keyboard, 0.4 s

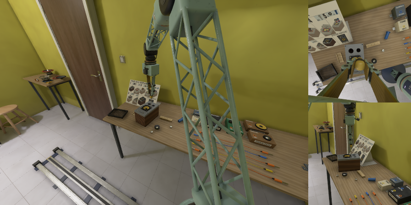R -27 410 821, 0 100 0, 65 0 -76, 30. Base. Head -24 32. Camera 722, 0 54 84, 100 0 0

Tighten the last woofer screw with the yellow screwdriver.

> d1 s2 e35 x8
